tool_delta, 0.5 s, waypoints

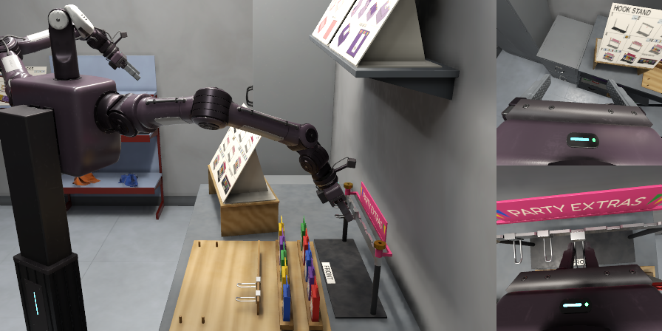R 295 622 1311, 52 85 0, 1 0 -100, 18. L -465 317 2030, 68 72 16, 23 0 -97, 110. Base. Camera 827, 0 33 94, 100 0 0

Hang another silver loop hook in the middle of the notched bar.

R508500518500498500492 L500500501500500500500 B500500500
